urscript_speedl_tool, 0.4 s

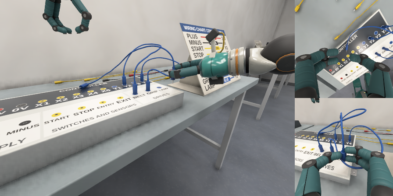R 76 76 381, -77 25 58, 60 -3 80, 7, tips 0 -13 130, 12 10 131, -12 11 131. L -230 -32 434, 2 100 10, 99 0 -13, 23, tips 0 21 129, 12 -20 131, -12 -19 130. Base. Head 0 23. Camera 984, 0 39 92, 100 0 0

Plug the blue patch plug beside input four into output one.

speedl(in_tool([0.001, -0.022, -0.003, 0.04, 0.00, -0.01]), a=5) # right
rq_move(255) # right
set_thumb([0.000, 0.000, 0.000]) # right
set_index([0.000, 0.000, 0.000]) # right
set_middle([0.000, 0.000, 0.000]) # right
speedl(in_tool([0.000, 0.000, 0.000, 0.00, 0.00, 0.00]), a=5) # left
rq_move(208) # left
set_thumb([0.000, 0.000, 0.000]) # left
set_index([0.000, 0.000, 0.000]) # left
set_middle([0.000, 0.000, 0.000]) # left
set_base([0.027, 0.020, -0.056])
set_head([0.00, 0.00])
